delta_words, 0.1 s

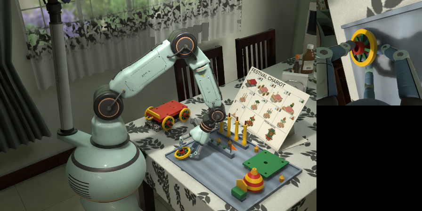R 82 928 1269, -52 85 5, 85 52 -9, 36, tips 0 -40 147, 16 9 147, -17 10 147. Base. Camera 961, -3 47 88, 100 6 0

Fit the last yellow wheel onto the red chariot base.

R right 2 up 11 tipleft 3 close 7t500512500i500500500m500500500
